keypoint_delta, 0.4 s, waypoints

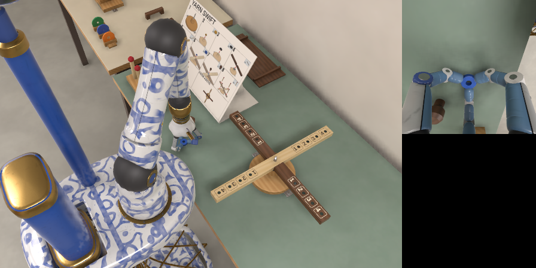R -88 1104 760, -1 100 0, -100 -1 -1, 23, tips 0 -21 132, 17 9 132, -16 9 132. Base. Camera 1103, -2 81 59, 100 2 0

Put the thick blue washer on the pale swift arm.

R526463488484499499514499500t500503499i495498498m504498498 B500500500
